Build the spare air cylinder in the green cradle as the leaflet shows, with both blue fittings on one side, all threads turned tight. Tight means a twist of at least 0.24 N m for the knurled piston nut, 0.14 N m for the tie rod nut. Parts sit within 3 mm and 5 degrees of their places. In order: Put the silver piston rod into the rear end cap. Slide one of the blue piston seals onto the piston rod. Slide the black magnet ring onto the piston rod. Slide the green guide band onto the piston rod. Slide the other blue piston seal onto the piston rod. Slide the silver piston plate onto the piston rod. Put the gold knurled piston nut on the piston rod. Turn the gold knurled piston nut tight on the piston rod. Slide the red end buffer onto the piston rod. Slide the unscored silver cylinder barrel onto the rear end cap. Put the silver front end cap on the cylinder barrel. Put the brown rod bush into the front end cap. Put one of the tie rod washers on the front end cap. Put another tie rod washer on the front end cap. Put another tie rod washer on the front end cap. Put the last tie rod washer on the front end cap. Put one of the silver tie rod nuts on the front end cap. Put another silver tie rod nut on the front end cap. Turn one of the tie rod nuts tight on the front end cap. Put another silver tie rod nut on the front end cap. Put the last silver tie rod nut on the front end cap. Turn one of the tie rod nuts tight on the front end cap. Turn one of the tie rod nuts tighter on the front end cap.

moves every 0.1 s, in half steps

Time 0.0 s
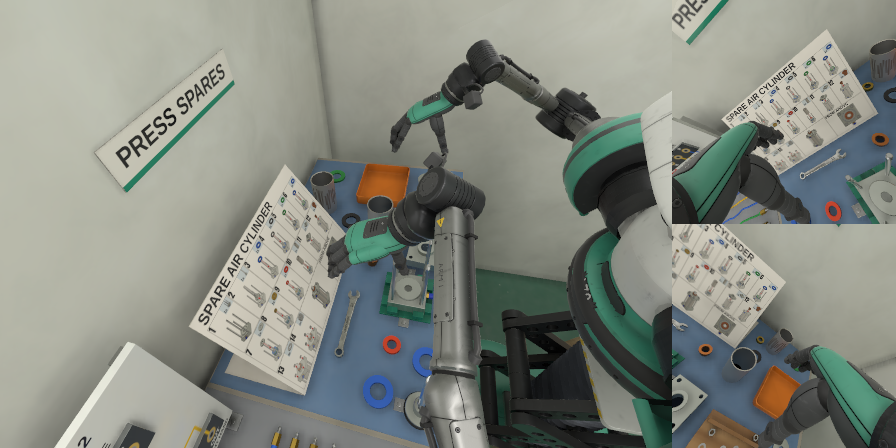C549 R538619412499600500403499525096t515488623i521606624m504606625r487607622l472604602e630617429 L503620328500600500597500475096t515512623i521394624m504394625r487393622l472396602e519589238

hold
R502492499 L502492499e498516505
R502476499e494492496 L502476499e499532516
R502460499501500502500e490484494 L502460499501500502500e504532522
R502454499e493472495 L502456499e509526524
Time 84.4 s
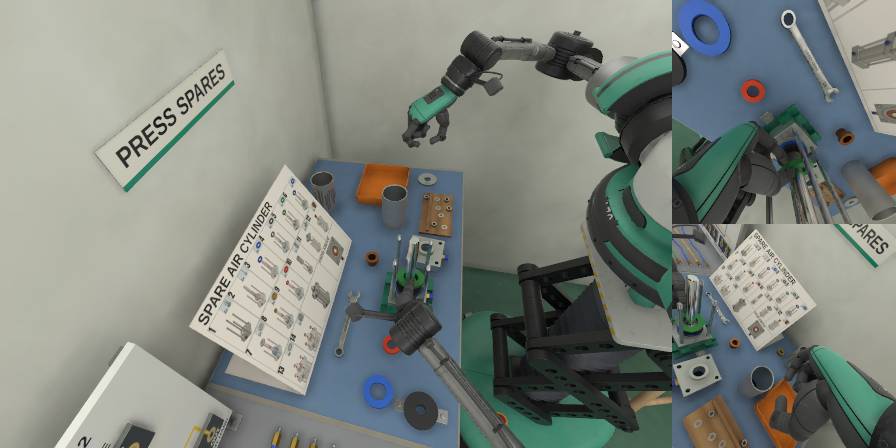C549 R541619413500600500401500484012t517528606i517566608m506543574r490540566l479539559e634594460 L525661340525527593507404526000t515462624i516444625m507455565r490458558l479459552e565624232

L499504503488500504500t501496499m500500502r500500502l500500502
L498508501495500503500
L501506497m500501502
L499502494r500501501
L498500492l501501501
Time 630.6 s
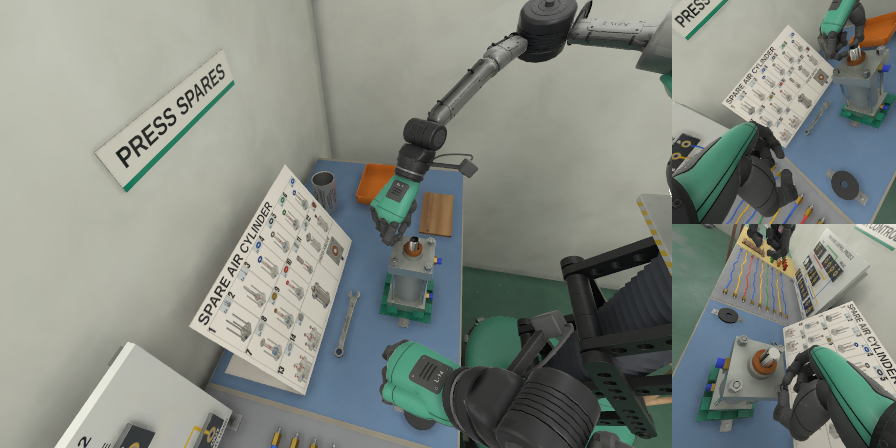C549 R518638360500600500430500428001t517535606i518559608m507543569r490540562l479540556e597564426 L515626280500600501576501435008t518469607i518437608m506456574r490460566l478461559e594564206

R501502502500546500500m500500497r500500497l500500498e496452491
R501504502502544499500t505522485i505477483m500500497l500501498
R501504502502542499500m500500497r500501497l500501498
R501504502502534499500
R501504502502518499500m500501498l500501498
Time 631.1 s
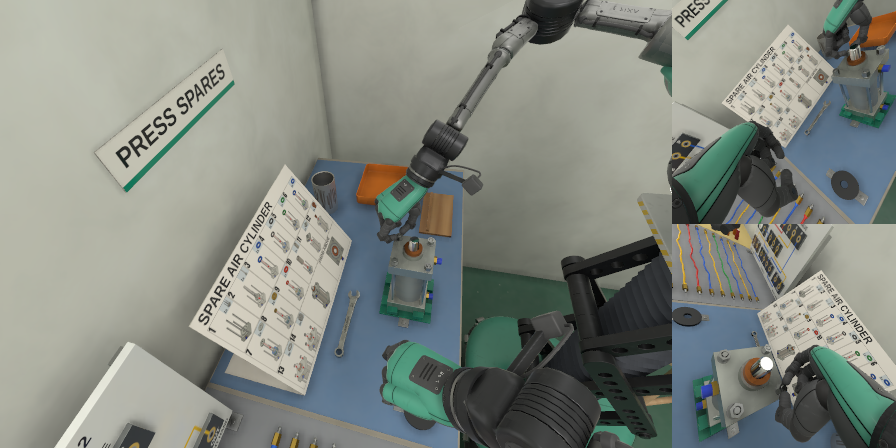C549 R518637360500600500409500459002t514535606i519559608m507543565r490541558l478541553e596555424 L515626280500600501576501435008t518469607i518437608m506456574r490460566l478461559e593563206

R501504502500506500500t505515492i503485491l500500499
R500504500500502500500t501503499i501497499m500500501r500500501l500500501
Rt500499500i501501500
Rt499498500i500502500
Rt500497500i500503500
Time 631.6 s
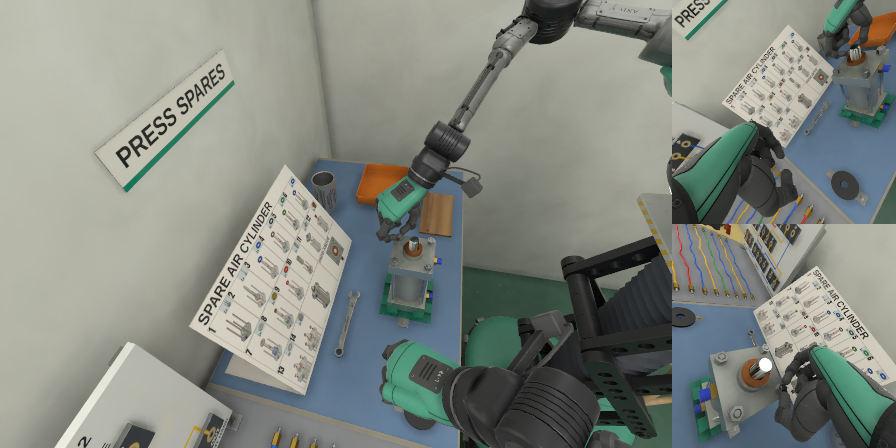C549 R518638360500600500408500462003t514534606i519560608m507544565r490541558l478541553e596555424 L515626280500600501576501435008t518469607i518437608m506456574r490460566l478461559e593563206

Rt500497500i500503500
Rt500497500i499503500
Rt501499500i499502500m500500504r500499503l501498503
Rt502500500m500500506r500498503l500499504
Rt503500500m500500506r500500505
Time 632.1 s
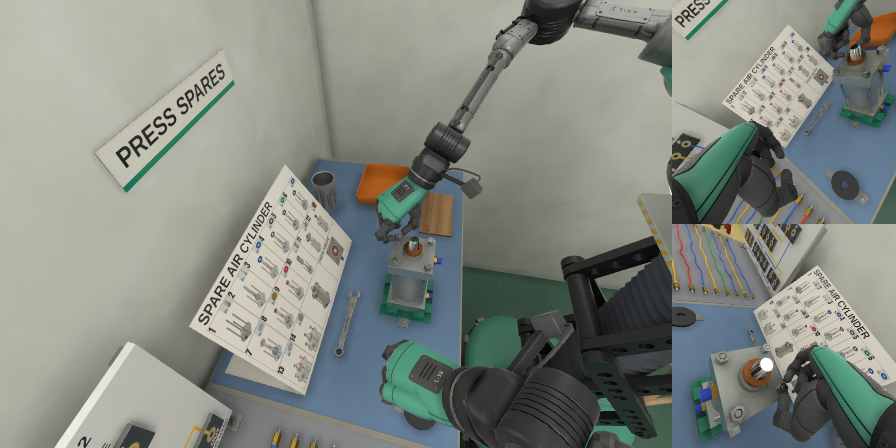C549 R518638360500600500408500462008t515531606i518563608m507543569r491540561l479539555e596556424 L515626280500600501576501435008t518469607i518437608m506456574r490460566l478461559e593563206

Rm500500505l500500503
Rr500501503
hold
R501496502r500500502l500500501
R501488502
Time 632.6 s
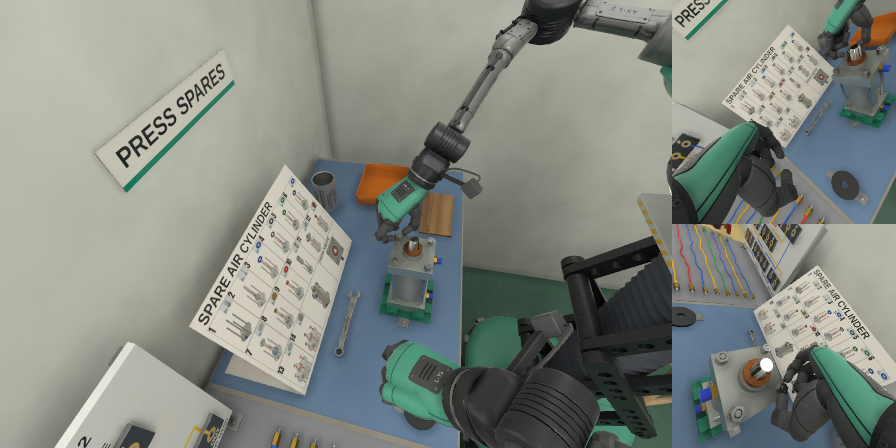C549 R518638360500600500408500462008t517531606i518563608m507543574r491540565l478539559e596555424 L515626280500600501576501435008t518469607i518437608m506456574r490460566l478461559e593563206

R500480500
R500480500
R502482499500504500500t500499501i500501500e501486497
R508482498500516500500e500482496
R514482497502532499500t500499500e500482496
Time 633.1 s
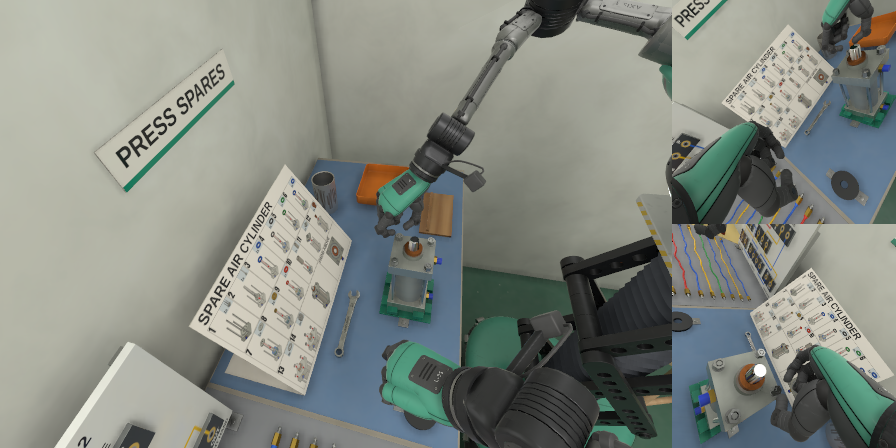C549 R519633360500600500406500467009t517530607i518564608m507543574r491540566l478539559e597552424 L515626280500600501576501435008t518469607i518437608m506456574r490460566l478461559e594564206

R521476496502548499500e499482494
R528472493500558500500e496480488
R534480492500564500500e490484480
R536490491502566499500
R538500490502566499500
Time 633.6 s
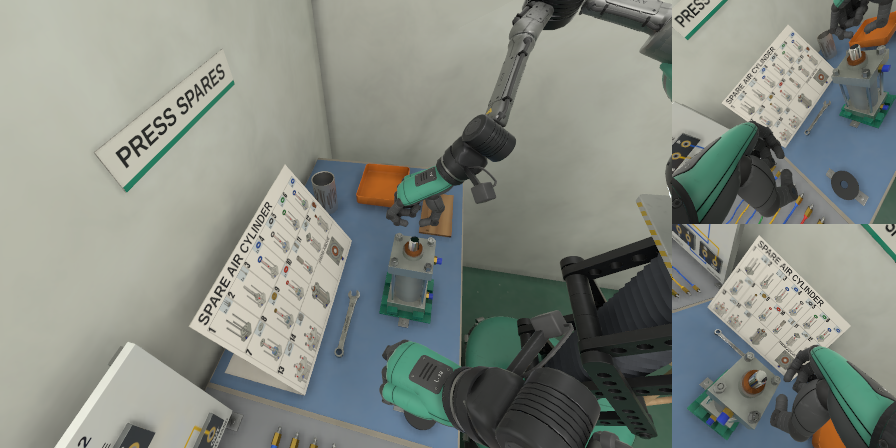C549 R525627359499600500401500514010t517529606i518564608m507543574r491540566l478539559e595548420 L515626280500600501576501435008t518469607i518437608m506456574r490460566l478461559e594564206

R538514490502564499500
R534520492501560497500e471512456
R528524493501552497500e474514457
R518528496502534499500e480512465
R511528499501518497500e488516481
